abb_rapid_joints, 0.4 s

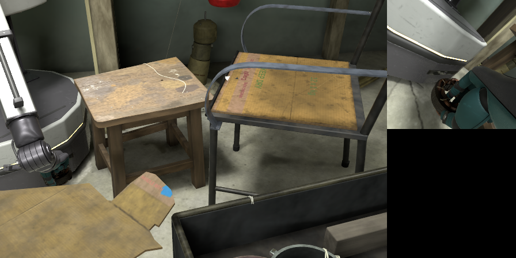R joints 22 47 204 19 -89 -160, 415 -92 151, -9 10 -99, -64 76 14, 16, tips 14 30 122, 23 61 122, 2 61 123, -8 29 64, -16 31 56. Torso joints 299. Camera 1339 -636 939, -50 69 -53, 81 58 -1
MoveAbsJ [21.9,47.2,203.8,19.2,-88.7,-159.7], vmax, fine, tool0;
g_MoveTo 16.1;
Set_thumb [14.3,29.9,121.8];
Set_index [22.6,60.9,122.5];
Set_middle [2.2,61.1,122.6];
Set_ring [-7.5,28.8,64.3];
Set_little [-16.5,30.7,56.3];
Set_torso [298.7];

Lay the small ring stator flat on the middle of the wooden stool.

MoveAbsJ [21.6,49.6,178.3,20.9,-90.9,-156.7], vmax, fine, tool0;
g_MoveTo 1.1;
Set_thumb [20.2,68.8,101.5];
Set_index [20.9,43.2,116.6];
Set_middle [4.8,42.9,112.9];
Set_ring [-7.8,29.2,63.1];
Set_little [-16.7,30.4,57.4];
